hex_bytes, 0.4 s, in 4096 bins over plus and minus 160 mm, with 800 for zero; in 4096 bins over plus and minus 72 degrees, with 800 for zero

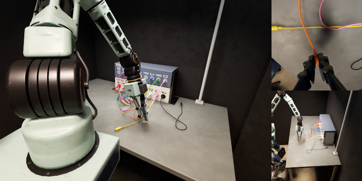R 48 379 561, 26 94 -22, 63 0 78, 10. Base. Camera 444, 1 39 92, 100 -3 0

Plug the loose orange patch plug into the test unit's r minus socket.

9BBA4947972C8025BDFF7800800800
